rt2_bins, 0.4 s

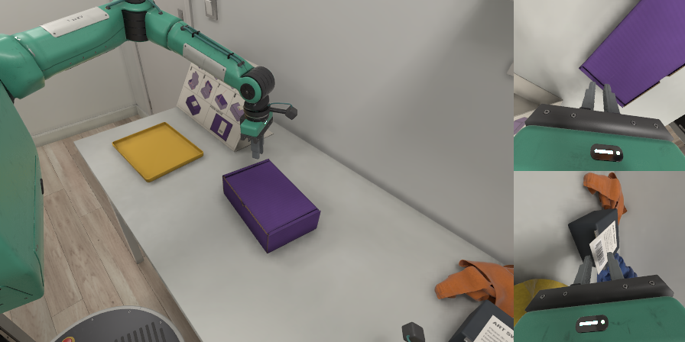R 725 -507 86, 87 -3 -50, 50 6 86, 30. L 635 145 132, 5 0 -100, -79 -61 -4, 16. Base. Camera 294 -460 660, 37 66 -65, 88 -47 2

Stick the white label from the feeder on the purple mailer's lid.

0 129 129 132 127 127 128 255 128 128 128 128 128 128 219 128 128 128
